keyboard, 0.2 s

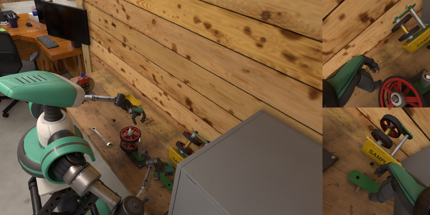R 100 1154 842, -1 100 0, 77 0 63, 60, tips 15 9 124, 24 84 126, 6 84 125, -10 40 66, -21 39 59. L -70 1015 1134, 7 100 -6, -84 3 -54, 29, tips 15 -25 124, 24 -69 125, 6 -69 125, -10 -39 64, -21 -38 57. Base. Camera 1218, 5 62 79, 100 -7 0

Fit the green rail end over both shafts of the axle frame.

L> a27 f18 w41 q8 j1 ring 0 0 1 little 0 0 1
